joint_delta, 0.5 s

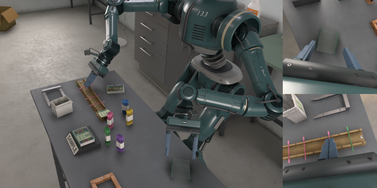R joints 89 35 -111 98 -138 58 86, 585 -146 39, 64 0 -77, -1 -100 -1, 0. L joints 22 58 -28 114 -158 96 84, 468 432 50, 40 50 -77, 81 -59 3, 78. Torso joints 349. Base. Camera 920 930 734, -42 -71 -56, -87 49 3

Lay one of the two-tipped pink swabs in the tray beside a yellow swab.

R489439524631489745729499 B500500500
